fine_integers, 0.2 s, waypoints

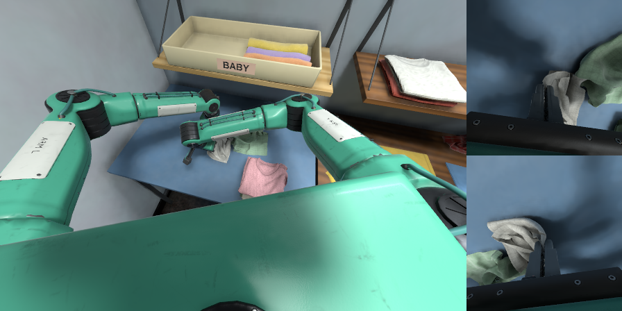R 536 30 61, 29 -20 -94, 46 89 -4, 3. L 619 -20 61, 2 -6 -100, -52 -85 4, 3. Base. Camera 122 -12 688, 49 -9 -87, -18 -98 0
53626,2963,6081,6570,27241,-1766,284,61881,-2019,6112,29708,-8370,583,270,0,0,0

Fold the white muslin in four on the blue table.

52792,1857,8322,6219,27087,-1881,342,61329,-2795,8237,29867,-7875,865,341,9,1,5
